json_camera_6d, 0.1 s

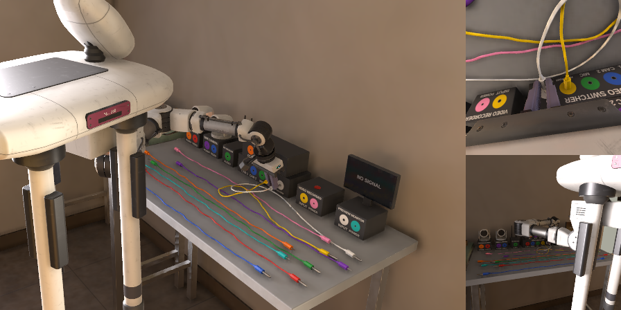R 141 103 1880, 23 78 59, -63 -34 70, 12. Base. Camera 1729, 6 -92 -40
{"arm": {"position": [0.141, 0.103, 1.880], "rotation": [-0.745, 0.530, -0.405, -0.625, -0.343, 0.701], "gripper": 0.012}, "base": [0.000, 0.000, 0.000]}

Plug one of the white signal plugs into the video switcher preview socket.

{"arm": {"position": [0.147, 0.101, 1.885], "rotation": [-0.742, 0.536, -0.401, -0.626, -0.343, 0.700], "gripper": 0.000}, "base": [0.000, 0.000, 0.000]}
